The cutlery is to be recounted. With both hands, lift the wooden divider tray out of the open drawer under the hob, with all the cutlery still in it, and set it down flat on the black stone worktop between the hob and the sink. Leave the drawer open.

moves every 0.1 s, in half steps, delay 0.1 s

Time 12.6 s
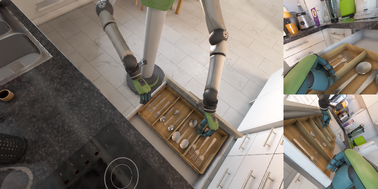C564 R514680331498593464572477434058t515490623i521563625m504563625r488563622l472565610e458621434 L597695286472589463454522586000t520458623i522442624m503448624r488447621l472444609e616631404

Rt500513500m500505500 Lt500501500i500498500m500498500r500498500l500498500
Rt500513500 Lt500501499i500497500m500498499r500497500l500497500
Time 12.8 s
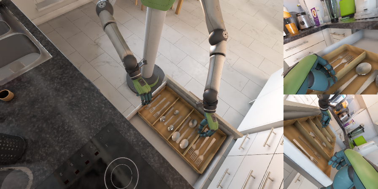C564 R514680331498593464572477434059t515502624i521576625m504576625r488577622l472579610e458621434 L597695286472589463454522586000t519460624i522442624m503448625r488447621l472444609e616631404

Rt500505500i500498500m500499500 Lt500502499i500496500m500497499r500496500l500496500
Rt501515499i500492499m500496499 Lt498512500i500490501m500488500r500489500l500489500
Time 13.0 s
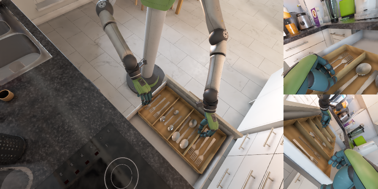C564 R514680331498593464572477434054t515509624i521577625m504577625r488578622l472580609e458621434 L597695286472589463454522586002t520460624i522440624m503446624r488445621l472443609e616631404

Rt500505500i500501500m500500501 Lt497517501i500484501m500483501r500489500l500489500
Rt500510499i500498500m500499500 Lt497520501i500480501m501485501r500486500l501486500
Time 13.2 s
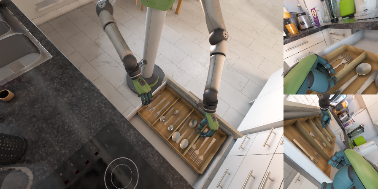C564 R514680331498593464572477434047t515513624i521574625m504576625r488578622l472580609e458621434 L597695286472589463454522586009t519463623i522436624m503443624r488441621l472439610e616631404

Rt499498500i500505500m500502500 Lt497514501i500487501m501487501r500489500l500488500
Lt498508500i499495500r500489500l500490500
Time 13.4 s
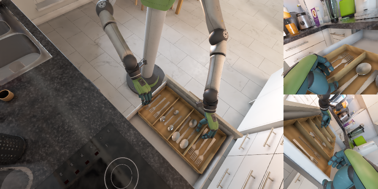C564 R514680331498593464572477434042t516519624i521575625m504576625r488578622l472580609e458621434 L597695286472589463454522586033t517476624i522424625m503431625r488433621l472430610e616631404

Ri500503500m500502500 Li499501500
L500500500i500503500m500498500
